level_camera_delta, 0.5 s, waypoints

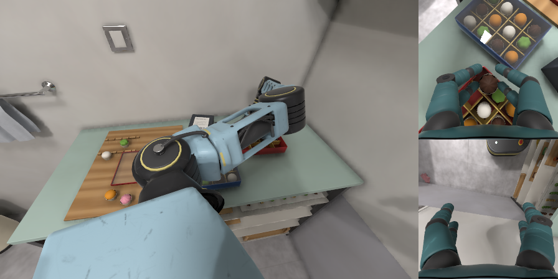R 474 317 -124, 0 100 0, -35 0 94, 112, tips 19 -66 131, 19 66 131, -19 66 131, -19 -66 131. L 157 462 492, -36 84 -41, -76 -1 65, 20, tips 19 19 129, 19 -17 129, -19 -24 131, -19 25 131. Base. Head 70 44. Camera 560, 0 70 72, 100 0 0

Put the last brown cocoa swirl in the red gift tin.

R500500500 L513513497499497499499i500500500m500508498r500492498 B500500500 E499500
